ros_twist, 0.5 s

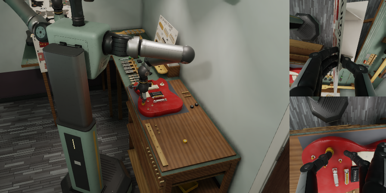R 266 -289 88, 6 4 -100, 81 58 8, 30, tips 0 -24 144, 23 100 131, 0 23 147, -23 102 129. L 432 414 401, 6 5 -100, 72 69 8, 0, tips 0 9 144, 23 -6 146, 0 -6 146, -23 -6 146. Base. Camera -1059 -747 1122, 77 26 -59, 33 -94 2

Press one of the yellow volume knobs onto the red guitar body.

right_twist: {linear: {x: 0.002, y: -0.003, z: 0.045}, angular: {x: 0.00, y: 0.00, z: 0.00}}
right_gripper: {position: 0.035}
right_thumb: {thumb_x: 0.000, thumb_y: -0.006, thumb_z: 0.002}
right_index: {index_x: 0.000, index_y: 0.000, index_z: 0.000}
right_middle: {middle_x: 0.000, middle_y: 0.002, middle_z: -0.002}
right_ring: {ring_x: 0.000, ring_y: 0.000, ring_z: 0.000}
left_twist: {linear: {x: 0.001, y: 0.000, z: 0.000}, angular: {x: 0.00, y: 0.00, z: 0.00}}
left_gripper: {position: 0.000}
left_thumb: {thumb_x: 0.000, thumb_y: 0.000, thumb_z: 0.000}
left_index: {index_x: 0.000, index_y: 0.000, index_z: 0.000}
left_middle: {middle_x: 0.000, middle_y: 0.000, middle_z: 0.000}
left_ring: {ring_x: 0.000, ring_y: 0.000, ring_z: 0.000}
cmd_vel: {linear: {x: 0.000, y: 0.000}, angular: {z: 0.000}}
